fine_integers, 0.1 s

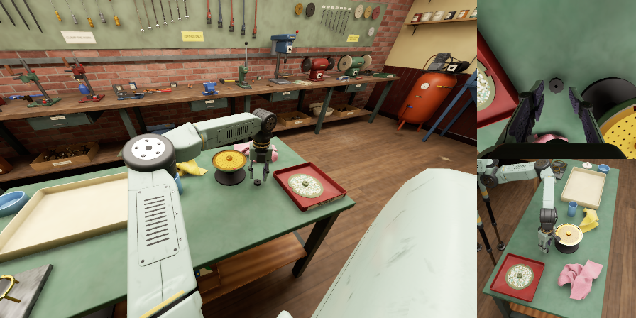R 570 -445 57, 0 1 -100, 66 75 0, 45. Base. Camera 224 -55 517, 63 -51 -59, -63 -78 0
57029,-44463,5722,-11100,-29338,-64,4505,0,0,0

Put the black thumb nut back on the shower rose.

57061,-44445,5569,-10763,-29549,-26,4505,-1,0,0
